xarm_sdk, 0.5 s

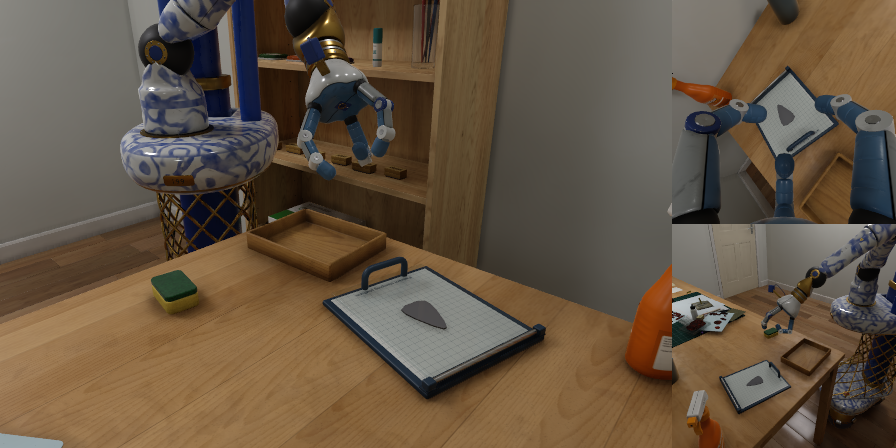R 575 373 198, 70 25 -67, -43 -61 -67, 45, tips 0 -29 140, 39 22 147, -16 10 109. Camera 1153 320 362, -92 3 -39, 4 100 -1
arm.set_servo_cartesian([575.1, 373.4, 197.6, -135.2, -18.8, -52.5])
arm.set_gripper_position(272)
arm.move_thumb(0.0, -28.7, 140.3)
arm.move_index(38.6, 22.3, 146.5)
arm.move_middle(-16.1, 9.9, 108.7)

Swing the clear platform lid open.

arm.set_servo_cartesian([531.8, 409.1, 219.8, -143.4, -3.5, -44.2])
arm.set_gripper_position(258)
arm.move_thumb(0.0, -25.1, 137.2)
arm.move_index(37.8, 21.9, 146.0)
arm.move_middle(-16.3, 9.7, 108.9)
